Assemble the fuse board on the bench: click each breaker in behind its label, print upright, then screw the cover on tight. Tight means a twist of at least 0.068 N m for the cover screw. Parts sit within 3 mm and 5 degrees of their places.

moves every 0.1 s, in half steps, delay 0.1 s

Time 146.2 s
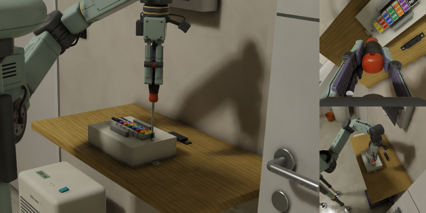C517 R500580574500600499506500600030e431562615

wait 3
R499502499
hold
R500502500
hold
hold
R499478501500494500500e492478491
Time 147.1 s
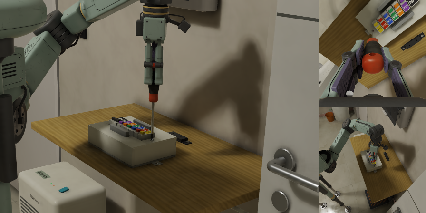C517 R500581574500600499506501600030e431562615

R494462506500482500500e482460484
R485468517500448500500e461456485
R480486528500414500500e444458487
R477494531500394500500e435454482
R478498526500388500500e448470486
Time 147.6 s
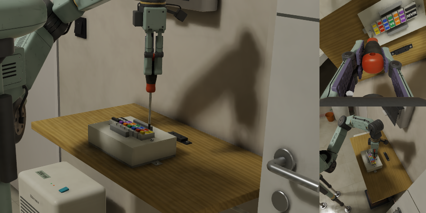C517 R497575578501600499470501595030e423554612

R478500524500386500500e462484492
R481500524499388501500e472496499
R481500524499386501500e476500501
R480500522501386501500e475498499
R480500522501386501500e472496497
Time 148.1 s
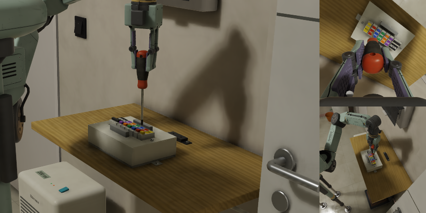C517 R491575584501600499403501522030e412549610

R481500521500386500500e477500500
R483500522500388500500e480508505
R483500522500388500500e479502501
R483500519499388501500e475498497
R483498519499386501500e477500497
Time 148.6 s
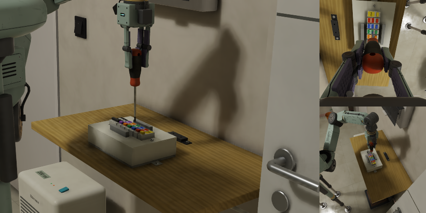C517 R486575590500600500432501427030e406550610

R483498522500388500500e477500497
R483500522500388500500e475496494
R483500519500388500500e477498497
R484500521500386500500e482502498
R484500521500386500500e483504500
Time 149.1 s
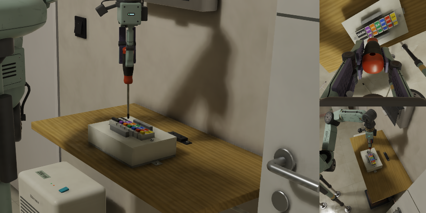C517 R481575596500600500530500405030e399549609

R483500522500388500500e482500495
R483498522500386500500e483500497
R485500522500388500500e484502498
R485500522500388500500e482496493
R484500524499384501500e482496493
